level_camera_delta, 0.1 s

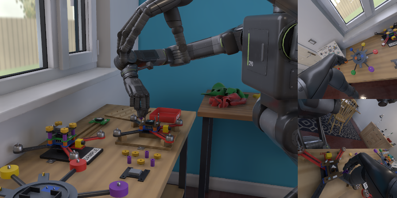R -25 330 1139, 0 100 0, 50 0 -87, 3, tips 14 38 124, 24 57 125, 6 55 125, -10 40 61, -21 40 55. L 13 58 595, 0 100 0, 100 0 8, 96, tips 15 12 123, 21 -106 124, 4 -106 125, -13 -107 122, -28 -104 102. Camera 1194, 0 23 97, 100 -2 0

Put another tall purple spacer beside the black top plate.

R498476492500504499497t503512496i498493497m500494497r500500497l500500498 L500500500
